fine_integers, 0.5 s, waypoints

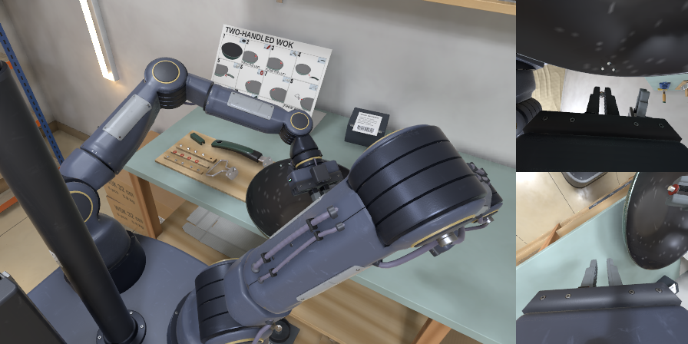R 415 -394 125, 23 27 -93, 36 87 34, 17. L 372 -241 140, -52 -68 -52, 79 -61 0, 8. Base. Camera -153 -374 746, 63 38 -67, 52 -85 0
41515,-39401,12541,6007,28722,4778,1746,37222,-24072,13958,21664,10732,-12151,819,0,0,0

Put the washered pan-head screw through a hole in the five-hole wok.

40510,-51239,10141,581,28350,464,1745,36135,-26135,11358,24211,11619,-8994,702,34,60,-1
